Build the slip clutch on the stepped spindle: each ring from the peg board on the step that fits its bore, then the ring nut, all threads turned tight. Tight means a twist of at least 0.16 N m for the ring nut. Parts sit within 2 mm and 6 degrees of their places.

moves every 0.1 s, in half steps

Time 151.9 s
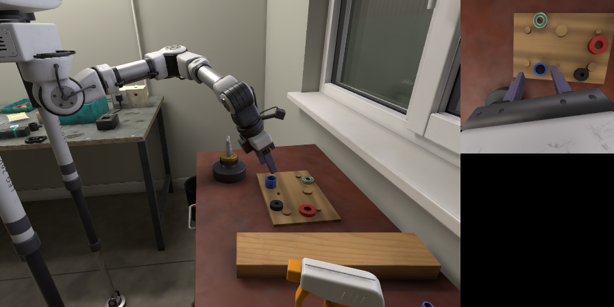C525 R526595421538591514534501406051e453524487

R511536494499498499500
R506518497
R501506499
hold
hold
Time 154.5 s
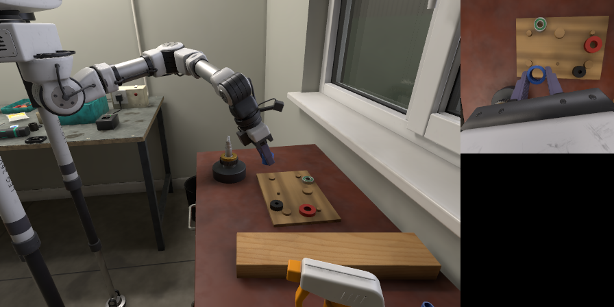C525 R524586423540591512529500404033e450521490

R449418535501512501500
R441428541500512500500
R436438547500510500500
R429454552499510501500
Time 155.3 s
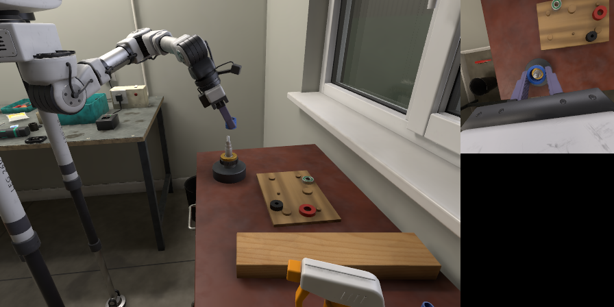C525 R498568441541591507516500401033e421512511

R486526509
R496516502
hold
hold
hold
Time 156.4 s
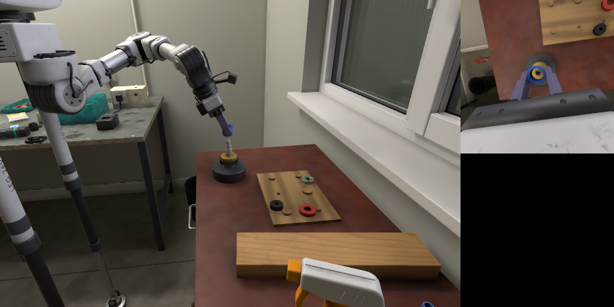C525 R496574443540591507517501401033e420514512

R500540500
R500542500
R500542500
R500536500
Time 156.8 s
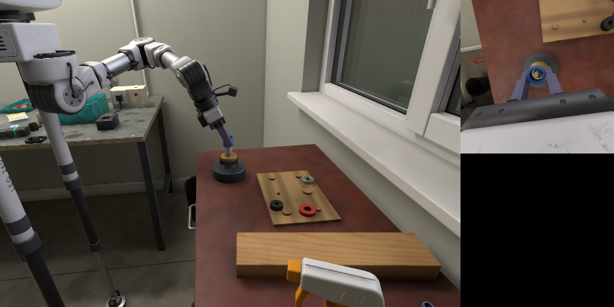C525 R496584443540591507517500401033e421518513

R500530500
R500526500
R500526500
R500524500
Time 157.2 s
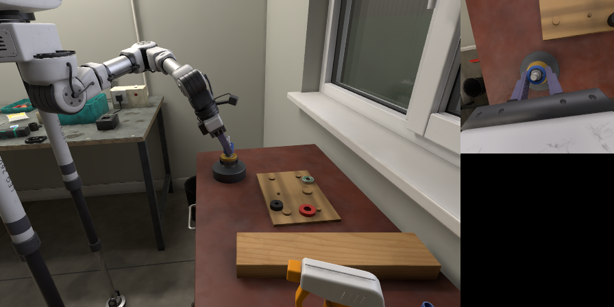C525 R496589443540591507516500401033e422522513

R500522500
R500514500
hold
R500502500
hold
R500502500500500500516
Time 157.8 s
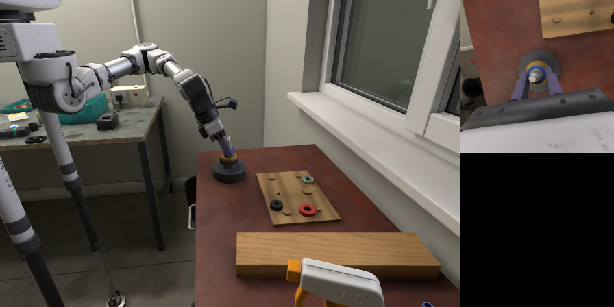C525 R496591443541591507516500401033e423523513

hold
hold
hold
hold
hold
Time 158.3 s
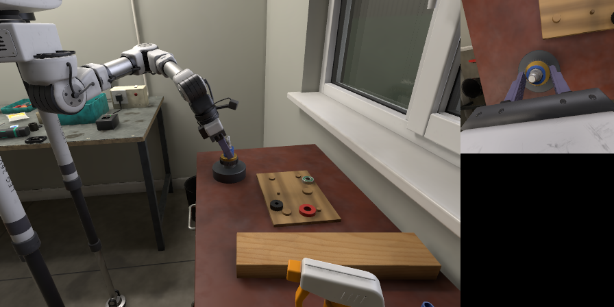C525 R496592443541591507516500401049e423523513

R500482500
R500462500
R500438500
R504422496500502500511
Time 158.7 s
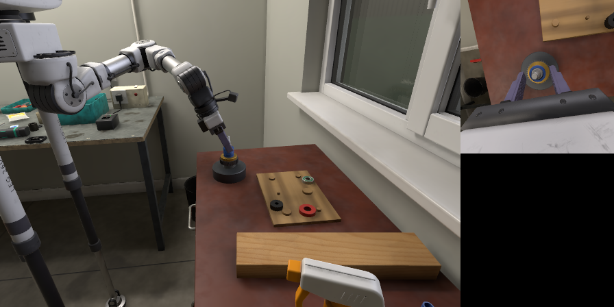C525 R496584443541591507517500401049e422520513

R520426478500506500500
R539446454500512500500
R557482433499514499500
R568512424499516499500
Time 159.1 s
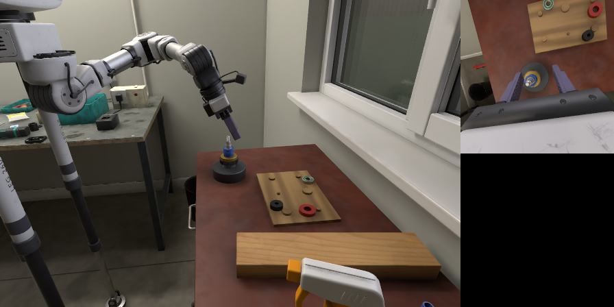C525 R504573434542591504509500400060e429515507

R572528420499518499500
R574528418500520497500
R571528418500522497500
R571528418500522497500
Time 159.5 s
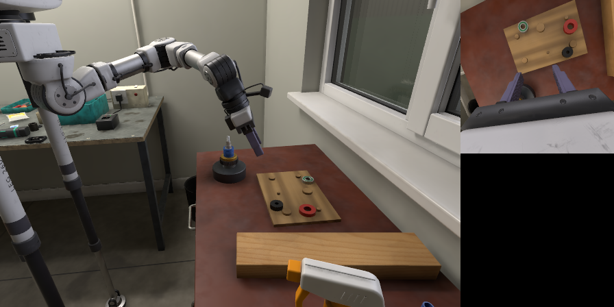C525 R519579417542591498495500400060e446519495

R572530420500520497500
R572534420500520497500
R570542423500518497500
R566548427500516497500
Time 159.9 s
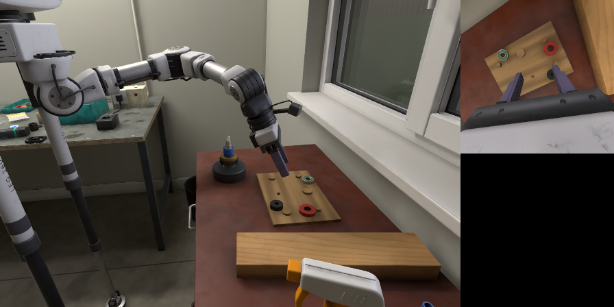C525 R535586400542590492481500402060e459526479

R558554436499514499500
R547558448499510499500
R532548464
R519536479500502497500
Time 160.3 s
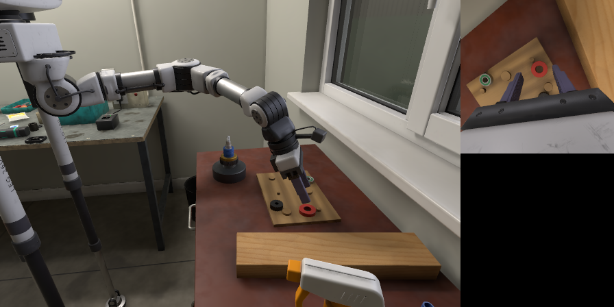C525 R545597389542590489474500404060e466533467

R508518491
R503506497
R501500501
hold
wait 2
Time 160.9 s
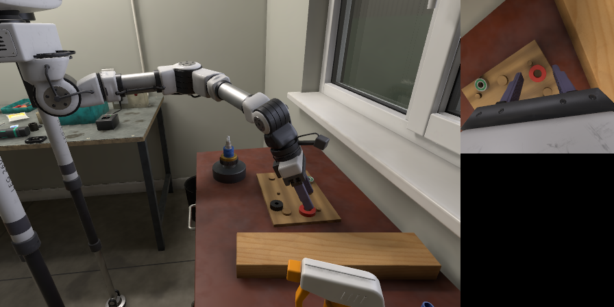C525 R546599388543590488473500404060e466535466

R501512501
R502526504
R500534503
R501532501
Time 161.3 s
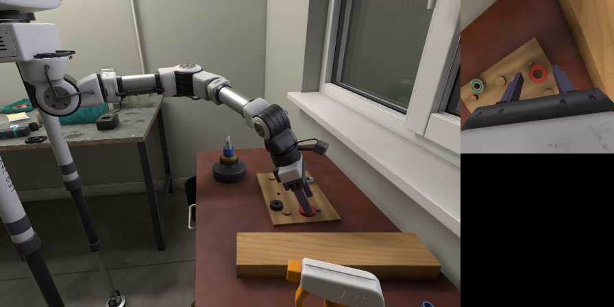C525 R546603388543590488473500404060e466537466

R501526501
R501520501500500500460
R500512500500500500460
R499506499500502500460
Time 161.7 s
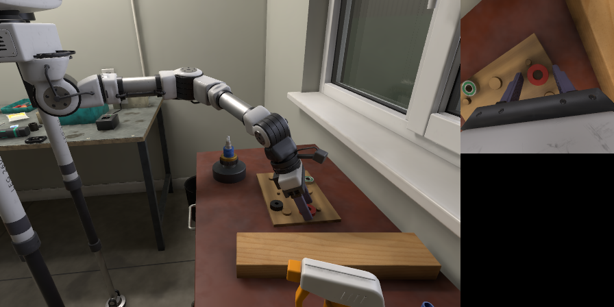C525 R547608389543590488473500404055e466540466

R499502499500502500460
R499500499500500500460
hold
hold
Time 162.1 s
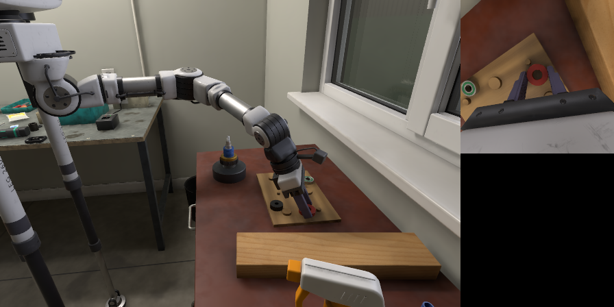C525 R546608388543590488473500404040e466540466

hold
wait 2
R501484501
R499464501
R495436506500498500500
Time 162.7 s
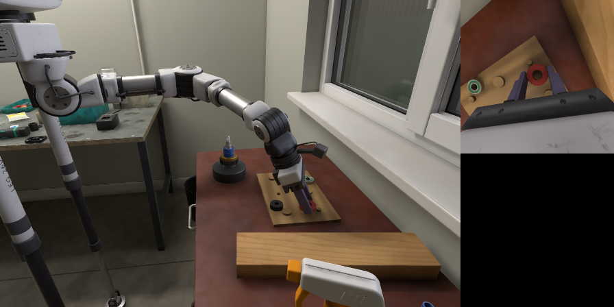C525 R546603389543590488473500404040e466538466

R488416513500496500500
R475408528500492500500
R461412543500488500500
R449424556501486501500
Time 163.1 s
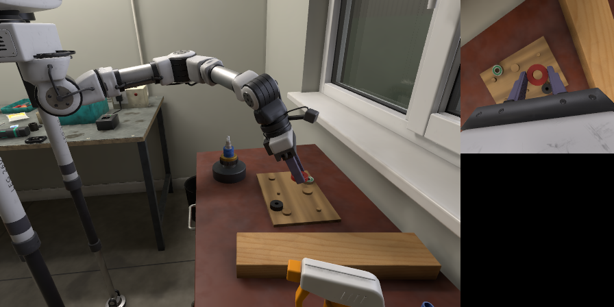C525 R540584396544589491480500402040e462527473

R440436567501484501500
R434446573500484500500
R433452574499484501500
R432458576500484503500
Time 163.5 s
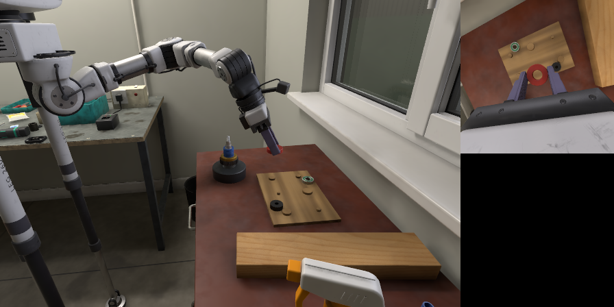C525 R526572411545589496491500400040e452518487

R429462579501484501500
R428472580501484501500
R426480582501484501500
R425488583499486501500
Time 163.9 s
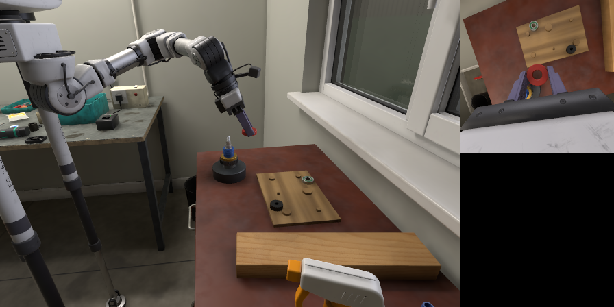C525 R510567428545589501503500400040e437513501

R426498582499488501500
R436510571
R449520556501496501500
R468526536
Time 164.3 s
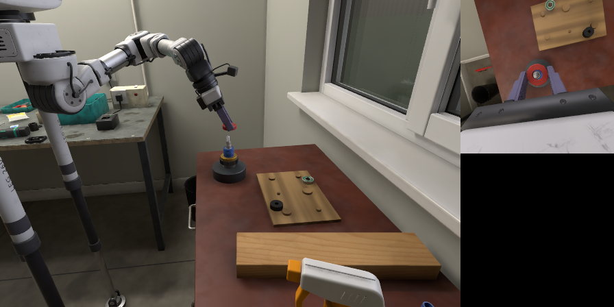C525 R497569441544590503507500400040e420513512

R485526516
R496518504
hold
hold
hold
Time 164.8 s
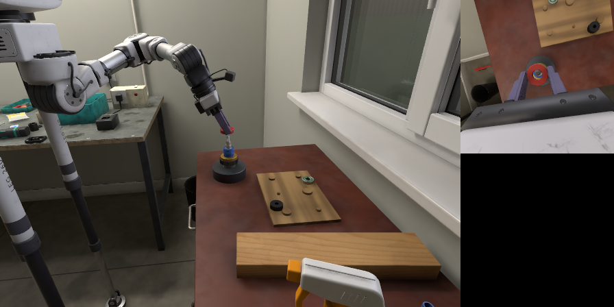C525 R496572443544590503508500400040e417515514

hold
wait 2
R501510501
R503520500
R503528500
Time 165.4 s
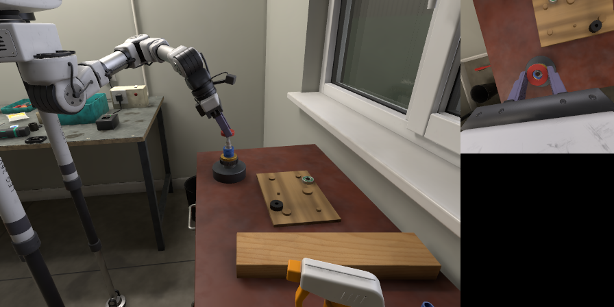C525 R497575443544590503508500400040e418516514

R501532501
R500534500
R500530500
R500526500
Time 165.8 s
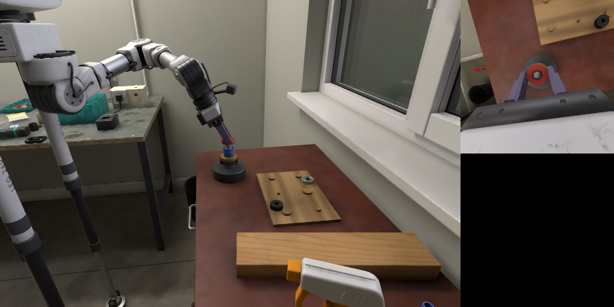C525 R497581443544590503508500400040e419519514

R500520500
R499518499
R499516499
R500510500
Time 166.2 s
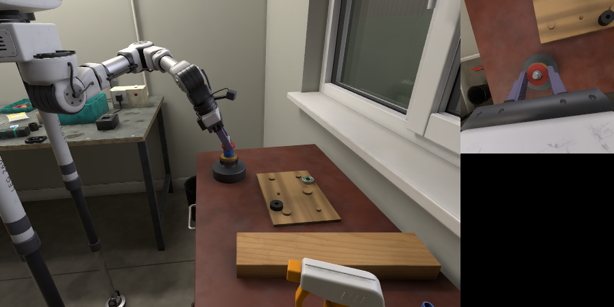C525 R497585443544590504508500400040e419522514

hold
hold
R500502500500500500518
hold
hold
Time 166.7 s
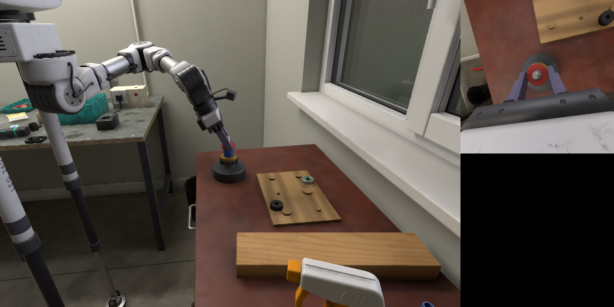C525 R497585443544590503508500400048e419522514

hold
hold
hold
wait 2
R500486500
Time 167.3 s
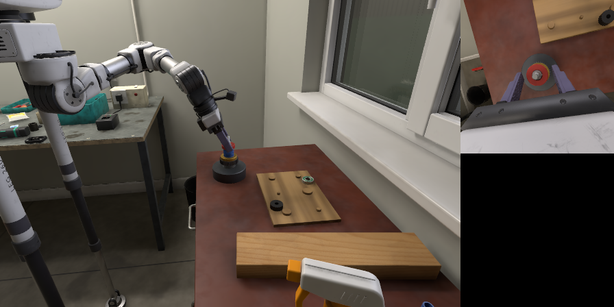C525 R497585443544590503507500400058e419522514

R501468499500500500494
R511450497
R526444492
R556468483500504500500
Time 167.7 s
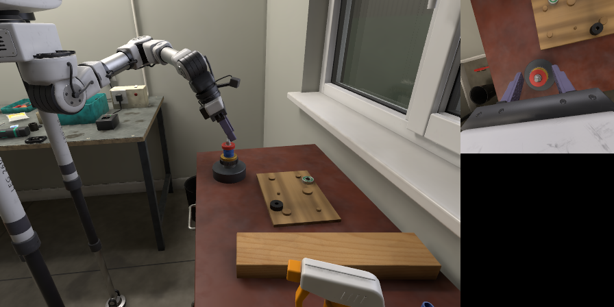C525 R501575442544590503507500400058e420517513

R579502475
R593522471500506500500
R595526470499506499500
R593526471500506497500
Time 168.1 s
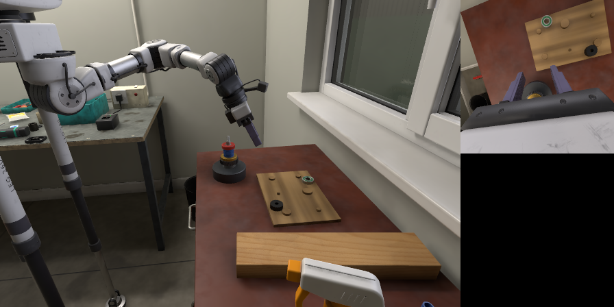C525 R520579436544590501503500400052e434520505

R592528472500506497500
R592532472500506497500
R591536471499506499500
R589540473500506500500
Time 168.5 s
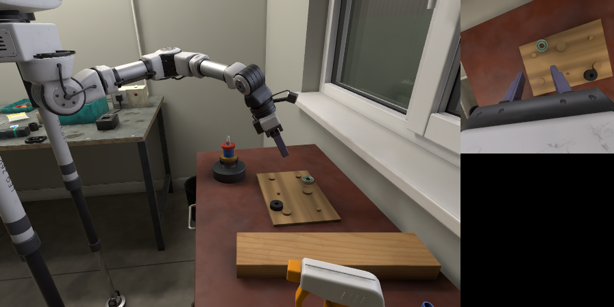C525 R540586430544590499498500400052e448526495

R585546474501506499500
R572550476500506497500
R559550483
R542540489
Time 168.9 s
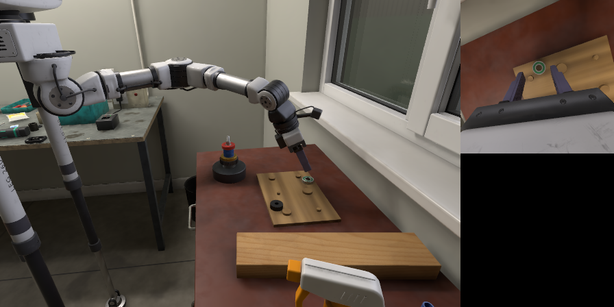C525 R554596425544590498495500400052e457534484

R525530493
R511516497
hold
hold
hold
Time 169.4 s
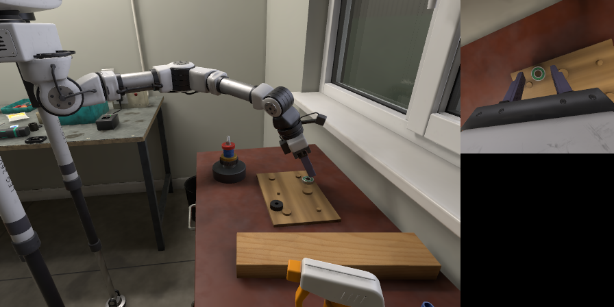C525 R556599425545589498495500400052e459536481

R501512501
R500524503
R501532501
R501532501
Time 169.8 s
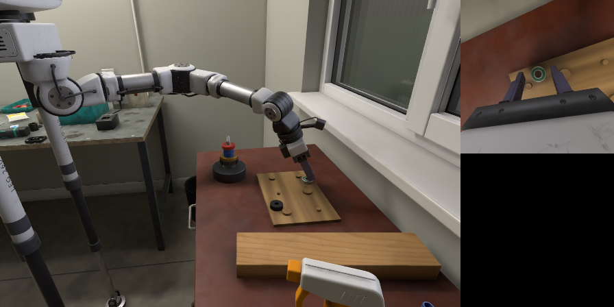C525 R557603425545589498495500400052e459538481

R501528501
R500522500500500500460
R500510500500500500460
R500502500500502500460
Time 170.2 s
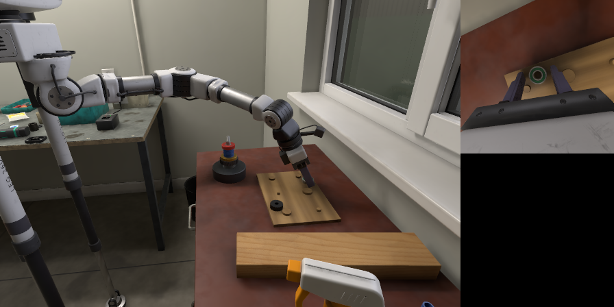C525 R557608425545589498495500400052e459541480

hold
hold
R500500500500500500461
hold
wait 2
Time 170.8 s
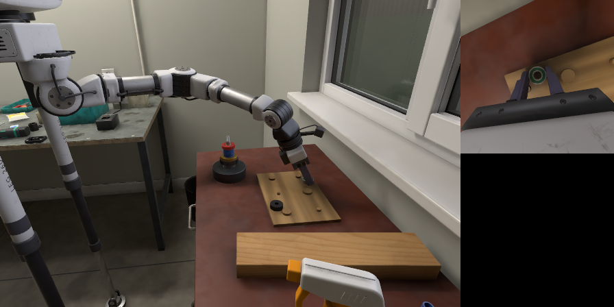C525 R557608425545589497494500400034e459541480

R500486500
R499466501
R494442503
R486426504500498500500
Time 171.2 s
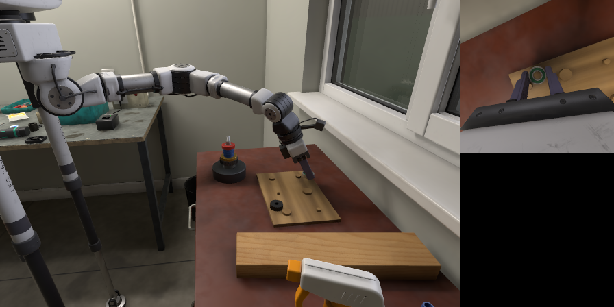C525 R556601425545589497494500400034e459537481

R474416508500496500500
R458414511500496500500
R441420517501494501500
R430430521501494501500
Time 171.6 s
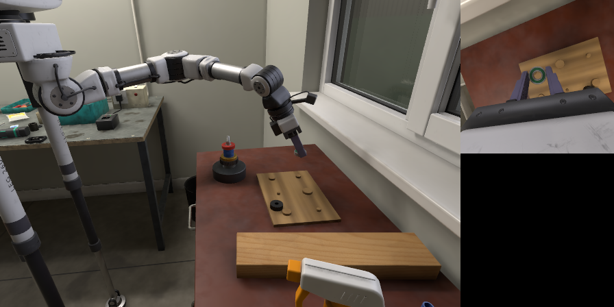C525 R548583428545589499498500400034e453527488

R422440524500494500500
R416448527499494501500
R412454526499494501500
R409460526500494503500
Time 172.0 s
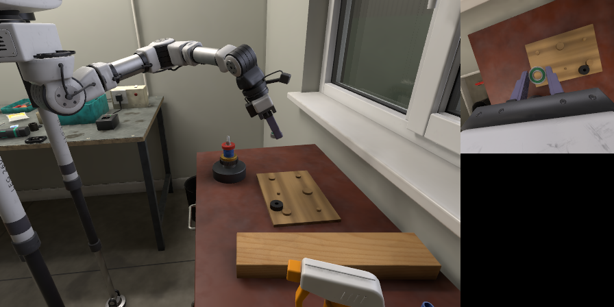C525 R530572433545589501502500400034e442518498

R407470529501494501500
R404478529500494500500
R404488529499494501500
R405498528500494503500
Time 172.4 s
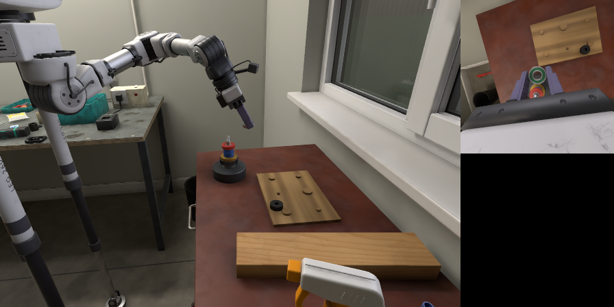C525 R510566439545589503506500400034e427513508

R420512523
R440522519
R467528510
R486526504
